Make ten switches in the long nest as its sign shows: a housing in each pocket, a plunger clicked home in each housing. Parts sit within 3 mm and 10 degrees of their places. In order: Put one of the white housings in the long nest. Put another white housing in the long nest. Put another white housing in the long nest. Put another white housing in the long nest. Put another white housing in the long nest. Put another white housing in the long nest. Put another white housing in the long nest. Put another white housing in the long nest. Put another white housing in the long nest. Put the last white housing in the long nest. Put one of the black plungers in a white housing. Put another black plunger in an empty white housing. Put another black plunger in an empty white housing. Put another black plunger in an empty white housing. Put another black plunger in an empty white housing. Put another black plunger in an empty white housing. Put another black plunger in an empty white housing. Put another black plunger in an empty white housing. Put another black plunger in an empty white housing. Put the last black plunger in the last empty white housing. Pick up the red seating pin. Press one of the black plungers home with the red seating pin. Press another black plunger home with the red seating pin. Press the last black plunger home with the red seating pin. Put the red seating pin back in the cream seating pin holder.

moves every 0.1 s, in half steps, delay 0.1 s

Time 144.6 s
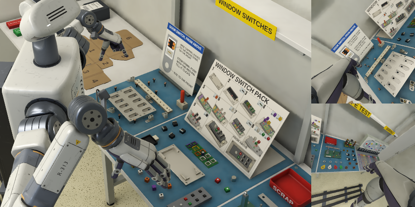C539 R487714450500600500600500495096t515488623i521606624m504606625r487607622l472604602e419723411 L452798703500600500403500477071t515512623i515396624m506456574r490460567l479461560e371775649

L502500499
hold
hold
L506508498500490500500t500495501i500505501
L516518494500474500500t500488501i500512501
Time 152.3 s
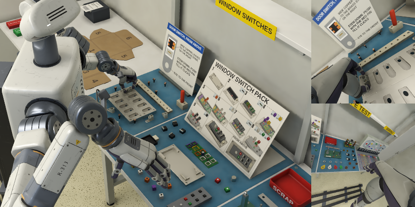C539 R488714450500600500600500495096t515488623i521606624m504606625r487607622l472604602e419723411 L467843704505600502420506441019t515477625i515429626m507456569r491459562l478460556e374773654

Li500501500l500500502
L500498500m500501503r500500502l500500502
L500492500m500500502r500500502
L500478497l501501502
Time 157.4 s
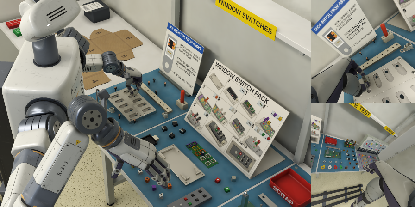C539 R487714450500600500600500495096t515488623i521606624m504606625r487607622l472604602e419724411 L474838695504600502420505440008t515470624i515438626m507456567r490459559l478459553e375775654

L498510501501502502500e502502499
hold
hold
hold
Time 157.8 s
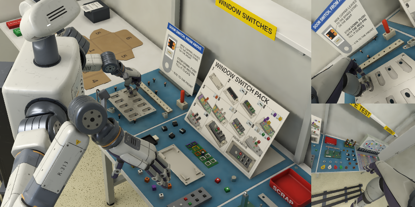C539 R488714450500600500600500495096t515488623i521606624m504606625r487607622l472604602e419723411 L473839697504600503420505441008t515470624i515438626m507456567r490459559l478459553e375774655

L499506498500500497500
L499512498502502496500
L499516498502502496500
L500514500
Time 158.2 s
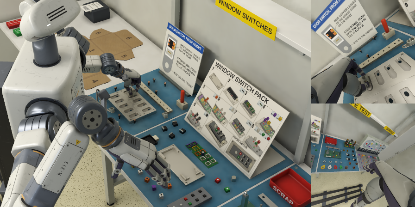C539 R488715450500600500600500495096t515488623i521606624m504606625r487607622l472604602e419724411 L473841696505600503420506441008t515470624i515438626m507456567r490459559l478459553e375775654

L500510500
L500506500
hold
hold
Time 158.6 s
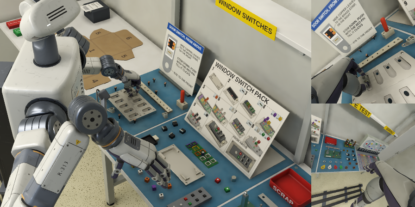C539 R488714450500600500600500495096t515488623i521606624m504606625r487607622l472604602e419724411 L473843696506600504419507441008t515470624i515438626m507456567r490459559l478459553e375776653

hold
Lt500497499i500503499
Lt500499500i500501500
Lt500502500i500498500
Lt500504500i500496500
Lt500505500i500494500m500500502r500500502l500500501
Lm500499503r500501504l501502503
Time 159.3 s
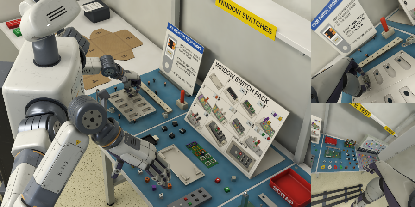C539 R488714450500600500600500495096t515488623i521606624m504606625r487607622l472604602e419723411 L473843696506600504419507441012t515473624i515435626m507456567r490459559l478459553e375776653

Lt500501500m499499504r500501505
Lm499499503r500501504l500500502
Ll500500502
Lm500500502r500500502
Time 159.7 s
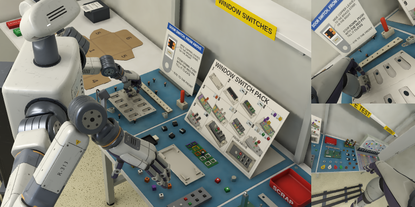C539 R488714450500600500600500495096t515488623i521606624m504606625r487607622l472604602e419723411 L473843696506600504419507441017t515475624i515431626m506455571r490460564l479461556e375776653

L500492500l500500502
L500478503500498500500m500500502l500500502
L497470518500486500500
L496474541500466500500m500500501
L494484569500444500500m500501501
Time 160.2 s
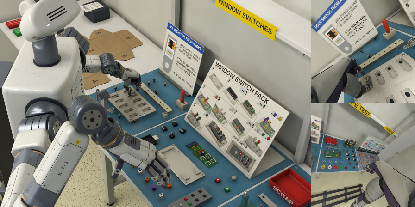C539 R488714450500600500600500495096t515488623i521606624m504606625r487607622l472604602e419723411 L473839698506600504421507439017t515475624i515431626m506456573r490460566l478461559e375775653

L492494597500422500500
L489500613498412501500e590572485
L491504614500410503500e605560504
L490506599500424503500e598540512
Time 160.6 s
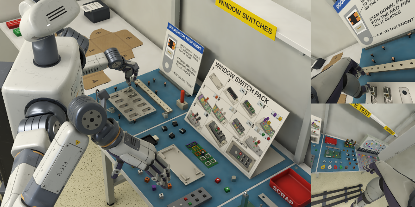C539 R487715450500600500600500495096t515488623i521606624m504606625r487607622l472604602e419724411 L471838714504600505458506410016t515475624i515431626m506457574r490460566l478461559e386788648

L494510569501444502500e576526511
L494510539501468502500
L499506517501486502500
hold
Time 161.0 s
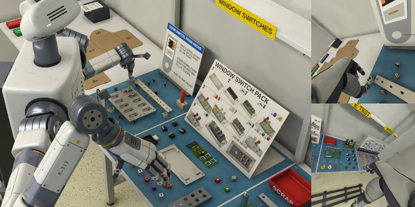C539 R488715450500600500600500495096t515488623i521606624m504606625r487607622l472604602e419724411 L469839729501600505497505400016t515475624i515431626m506457574r490460566l478461559e402794650

hold
L500500500
L500502500t500499500i500503499
L506510500t500495499i500507498m500500499r500500499l501500499
L510518499t500499500i500501500m500500501r500500501l501500500
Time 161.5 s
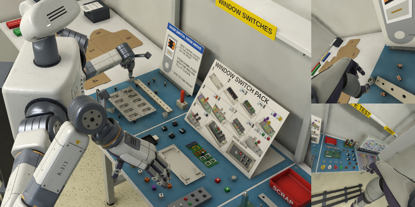C539 R488714450500600500600500495096t515488623i521606624m504606625r487607622l472604602e419723411 L469840730500600506498506400016t515475624i515431626m506457574r490460566l478461559e402794651

L511522501t500496499i500503499m500500499r500500499l500500499
L507520499t500496499i500503499m500500497r500500497l500500498
L503516500i500505499r500500497
L500512500m500500497r500500497l501500497
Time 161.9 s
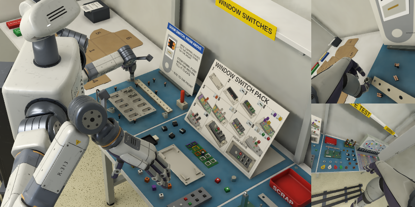C539 R488714450500600500600500495096t515488623i521606624m504606625r487607622l472604602e419723411 L471843730500600506498506400010t515470623i516436624m506457573r490460565l479461558e405795650

Lt500504501i499495501m500500503r500500503l500500502
Li499496501m500500502r500500502l500500502
Lm500500502
Lm500500502r500500501l500500501
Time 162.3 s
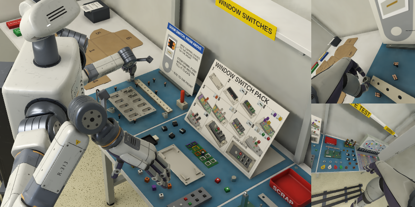C539 R487714450500600500600500495096t515488623i521606624m504606625r487607622l472604602e419723411 L471845730500600506498506400011t515471624i515434625m506457573r490460565l479461558e405795650

hold
Lt500495500i500504500
Lt500495500
Li500504500
Lt500496500i500504500
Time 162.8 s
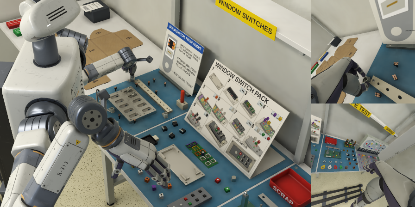C539 R488714450500600500600500495096t515488623i521606624m504606625r487607622l472604602e419723411 L471845730500600506498506400007t515469624i515437625m507457574r490460566l479461559e405795650

Li500504500
Lt500497500i501505500
Lt500501500i501505500
Lt500497499i500503499m500500499
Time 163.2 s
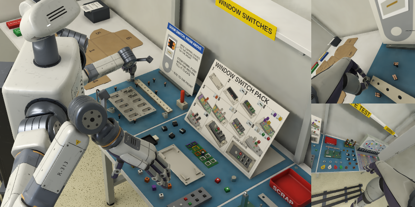C539 R488714450500600500600500495096t515488623i521606624m504606625r487607622l472604602e419723411 L471845730500600506498506400003t515467624i516440626m507457574r490460566l479461559e405795650

Lt501492497i501506497m500500497r500500497l500500498
Lt501490497i501506497l501500497
L500490500i501507498m500500497r500500497
L499470498m500500497r500500497l501499497
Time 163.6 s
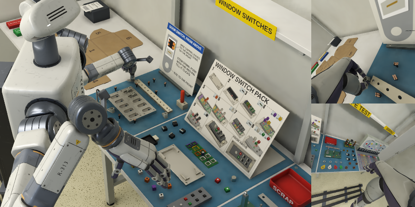C539 R488714450500600500600500495096t515488623i521606624m504606625r487607622l472604602e419723411 L471845730500600506498506400002t515466624i516441625m507457572r490460563l479461557e405795650

L502446485500494500500m500500497r500500497
L508430461500482500500m500500497r500500497l500500498
L515436426500466500500m500500497r500500497l500500498e523520475
L520462392500452503500e541532456
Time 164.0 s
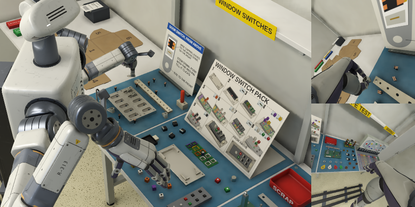C539 R487714450500600500600500495096t515488623i521606624m504606625r487607622l472604602e419723411 L472834725500600506506506400002t515465624i516441625m507456568r490460560l479460554e405796649

L525488367500442503500m500500497r500499498l500499498e560542437
L528500359498438501500e572544427
L524512373498444501500t501492498m500500497r499499498l500499498
L520528398497454503500
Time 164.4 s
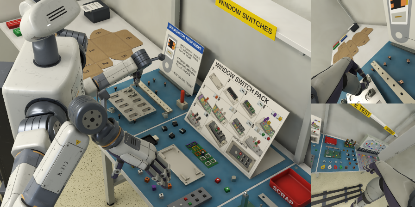C539 R488715450500600500600500495096t515488623i521606624m504606625r487607622l472604602e419723411 L477831700498600505543506410002t515466624i516441625m507456565r491459558l479459552e415803639

L512540431497468503500
L507540465498482501500m500499499r500498499
L502530487
hold
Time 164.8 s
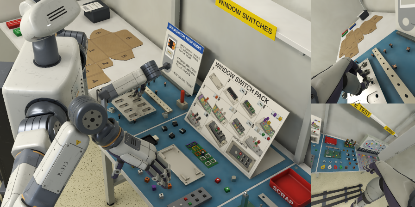C539 R488715450500600500600500495096t515488623i521606624m504606625r487607622l472604602e419723411 L479838688496600504559506420002t515465624i516441625m507456563r490458556l478459551e423807628

hold
L500500500
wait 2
L500506500503502503500
L500512500505502503500
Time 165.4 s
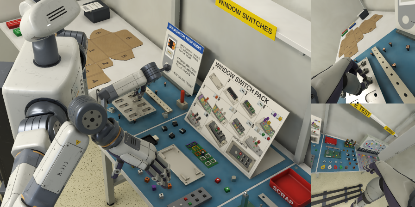C539 R488715450500600500600500495096t515488623i521606624m504606625r487607622l472604602e419723411 L479839688496600504559506420002t515465624i516441625m507455563r490457556l478459551e423807628

L500516497
L500516497
L500512500501500502500
L500508500
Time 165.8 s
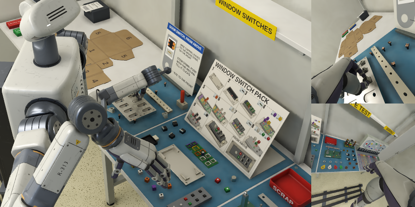C539 R488714450500600500600500495096t515488623i521606624m504606625r487607622l472604602e419723411 L479841688494600506558509419002t515465624i516441625m507455563r490457556l478459551e423807627

hold
hold
hold
Lt500496499i500504499
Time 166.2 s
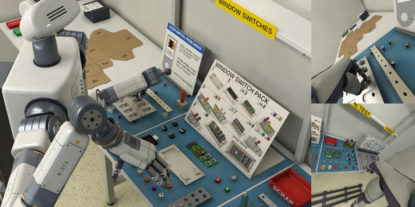C539 R487714450500600500600500495096t515488623i521606624m504606625r487607622l472604602e419723411 L479842688494600507558509419002t515465624i516441625m507455563r490457556l478459551e423807627

Lt500499500i500501500
Lt500502500i500498500
Lt500504500i499496500
Lt500506500i499493500m500500502r500501502l500501501
Lt500506500m500501505r500503503l501503503
Lt500503500m500501504r500502506l500502505
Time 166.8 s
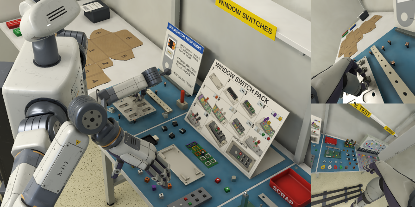C539 R488715450500600500600500495096t515488623i521606624m504606625r487607622l472604602e419723411 L479842688494600507558509419008t515469624i515437626m507455563r490458556l478459551e423807627

Li500500499m499501507r500501504
Lm499500504r500500503l500500502
Li500501500m500499504r500500502l500499503
L500492500m500500502r500500502l501500504
